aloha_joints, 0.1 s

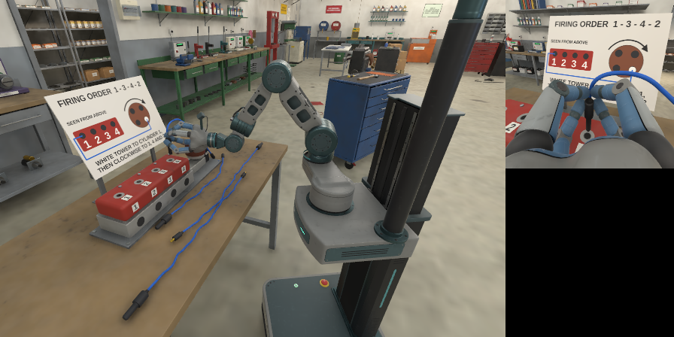R joints 91 -75 31 124 -11 -68 122, 623 -294 236, 98 -20 4, -12 -73 -67, 14, tips 0 -13 155, 15 0 155, 0 20 157, -22 0 158. Torso joints 573. Base. Camera 393 672 617, -9 -87 -49, -99 10 0
[1.582, -1.303, 0.547, 2.167, -0.193, -1.179, 2.126, 0.09, 0.000, -0.013, 0.155, 0.015, 0.000, 0.155, 0.000, 0.020, 0.157, -0.022, 0.000, 0.158, 0.573, 0.000, 0.000, 0.000]

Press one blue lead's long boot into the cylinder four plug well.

[1.580, -1.295, 0.603, 2.129, -0.208, -1.192, 2.110, 0.00, 0.000, -0.002, 0.148, -0.002, 0.000, 0.145, 0.000, -0.004, 0.144, 0.005, 0.000, 0.143, 0.573, 0.000, 0.000, 0.000]
